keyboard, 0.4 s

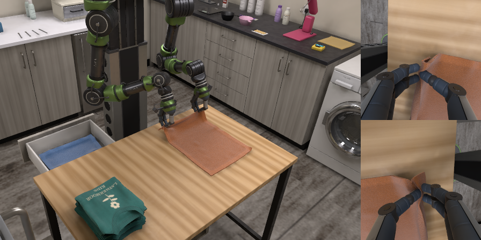R -26 964 1396, -8 99 9, -64 -12 75, 0, tips 0 -7 145, 12 9 147, -12 9 147. L 145 963 1544, -8 99 9, 71 12 -69, 0, tips 0 6 142, 12 -11 146, -12 -9 145. Base. Camera 1851, 3 56 83, 100 -5 0

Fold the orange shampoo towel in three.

R> d14 r14 s17 i3 j2 L> d14 r15 s17 i3 q1 j2 thumb 0 -1 -1
